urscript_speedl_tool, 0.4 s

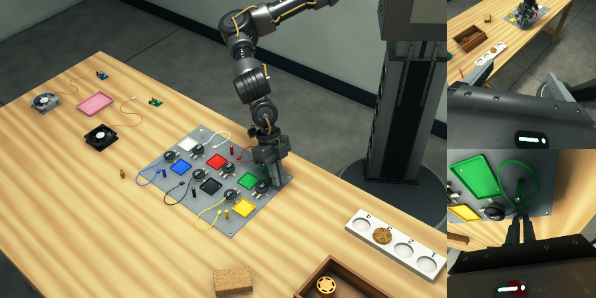R 76 1035 924, 16 90 -40, 69 19 70, 9. L 631 756 927, -82 58 -1, 15 24 96, 110. Camera 1061, -5 70 72, 100 8 0

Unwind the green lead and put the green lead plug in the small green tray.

speedl(in_tool([0.021, 0.031, -0.020, -0.16, -0.07, -0.66]), a=5) # right
rq_move(255) # right
speedl(in_tool([0.000, 0.000, 0.000, 0.00, 0.00, 0.00]), a=5) # left
rq_move(0) # left
